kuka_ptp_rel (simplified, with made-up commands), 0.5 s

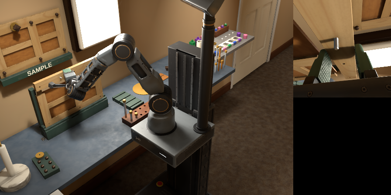R joints 47 22 116 -111 72 52, 272 -471 1153, -34 -94 0, 0 0 100, 45. Torso joints 542. Base. Camera 960 883 1964, -56 -61 -56, -71 70 -5

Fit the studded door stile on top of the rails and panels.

PTP_REL {A1 0.91, A2 2.08, A3 -1.44, A4 -0.97, A5 -0.30, A6 0.88}
GRIP(34.6)
